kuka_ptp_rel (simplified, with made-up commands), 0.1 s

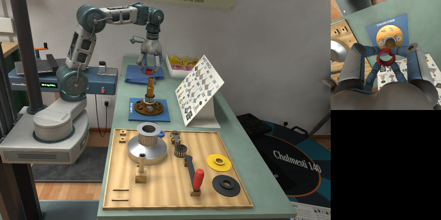R joints -74 47 13 82 0 85 -3, 444 333 1091, 0 0 -100, 87 50 -1, 46, tips 0 -32 157, 32 0 157, 0 33 157, -32 0 157. Torso joints 582. Base. Camera 374 -851 1550, 13 86 -50, 99 -9 10

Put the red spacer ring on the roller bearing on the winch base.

PTP_REL {A1 0.25, A2 -0.71, A3 1.21, A4 -0.62, A5 0.30, A6 -0.57, A7 0.15}
GRIP(31.0)
